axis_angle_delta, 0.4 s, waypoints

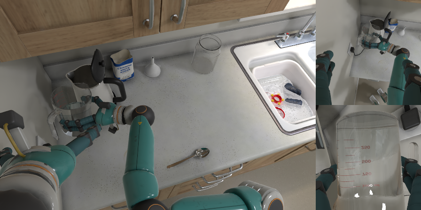R 679 -226 229, 93 28 -22, -22 94 27, 108, tips 0 -64 145, 12 60 147, -12 62 147. L 511 -72 508, 49 -42 -76, -64 -77 1, 126, tips 0 76 146, 12 -74 147, -12 -74 147. Camera 302 -31 882, 20 -46 -86, -88 -47 4

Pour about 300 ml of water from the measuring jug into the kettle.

right position: 2.8 0.2 2.2; rotation: 1.00 0.07 -0.02 12.8; gripper: 9.4; thumb: 0.0 3.0 0.2; index: 0.0 -2.7 0.1; middle: 0.0 -2.7 0.1
left position: 0.0 0.0 0.0; thumb: 0.0 0.0 0.0; index: 0.0 0.0 0.0; middle: 0.0 0.1 0.0
